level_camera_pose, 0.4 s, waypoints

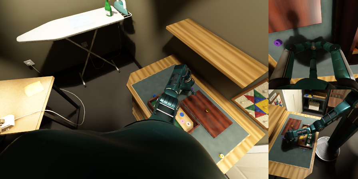R 343 729 422, 1 100 0, -99 1 17, 14, tips 0 -16 151, 13 8 151, -12 7 151. Base. Camera 765, 0 86 52, 100 0 0
R586682356501600500401501517014t500500500i500500500m500500500 B500500500

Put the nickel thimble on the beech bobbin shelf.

R586668341501600500401501515000t500503499i495497497m506497497
